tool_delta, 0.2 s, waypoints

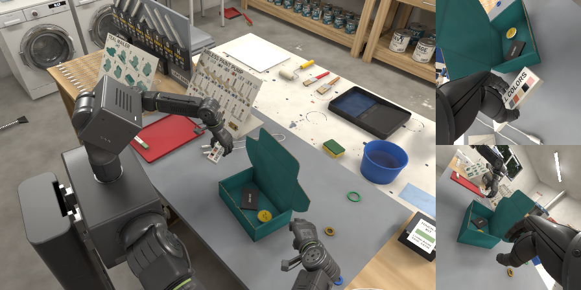R 222 890 535, -2 93 37, -4 -37 93, 34, tips 13 16 104, 17 62 105, 4 62 105, -10 63 102, -23 64 92. L -3 953 969, -23 94 26, -84 -33 43, 41, tips 11 -16 104, 17 -71 107, 3 -67 106, -11 -67 102, -23 -69 92. Base. Camera 1089, 0 69 72, 100 0 0

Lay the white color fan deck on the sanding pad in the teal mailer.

R500500500500501498499t499500500i501499500m500500500r500499499l499500501 L552399457508492471485t500484497i500500500m501515496r500500500l500500500 B500500500
